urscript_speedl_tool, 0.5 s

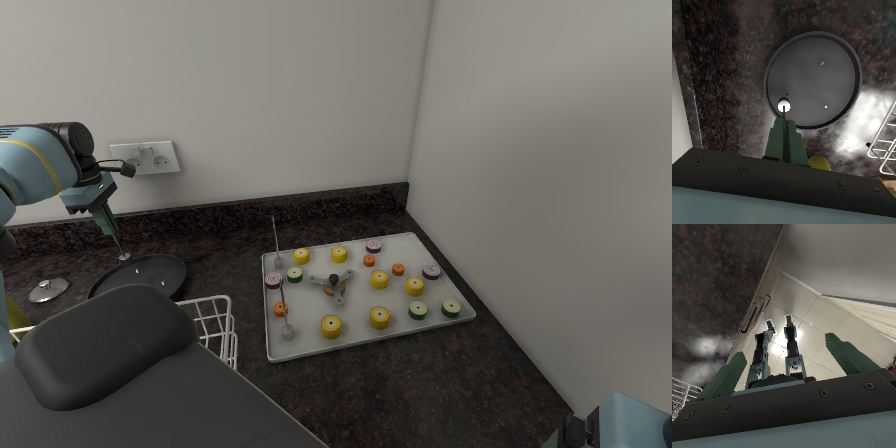R 246 352 69, 0 100 0, 82 0 -57, 110. L -530 402 577, 1 100 0, 15 0 -99, 4. Base. Head 35 34. Camera 552, 0 56 83, 100 0 0

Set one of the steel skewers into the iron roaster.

speedl(in_tool([0.000, 0.000, 0.000, 0.00, 0.00, 0.00]), a=5) # right
rq_move(0) # right
speedl(in_tool([0.021, 0.007, 0.013, 0.00, 0.00, 0.00]), a=5) # left
rq_move(255) # left
set_base([0.000, 0.000, 0.000])
set_head([0.00, 0.00])
